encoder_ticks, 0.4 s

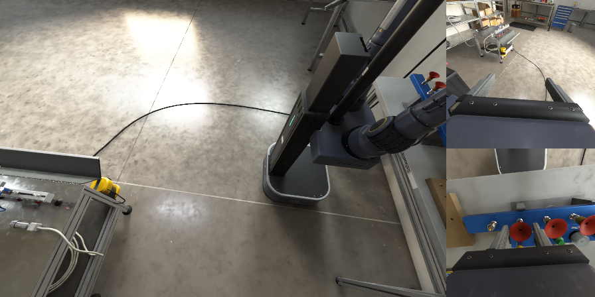R joints -55 28 -34 101 -2 63 25, 404 -57 126, 0 3 -100, 1 100 3, 52. L joints 113 -11 11 101 -58 89 -69, -169 476 297, -86 -32 -41, -35 94 0, 110. Torso joints 484. Base. Camera -504 -668 735, -7 49 -87, 99 14 0
1419,2364,1659,3194,2025,2769,2329,52,3333,1921,2175,3197,1385,3056,1262,110,484,0,0,2048

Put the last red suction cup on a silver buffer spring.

1416,2330,1653,3176,2012,2812,2324,56,3333,1921,2175,3197,1385,3056,1262,110,484,0,0,2048
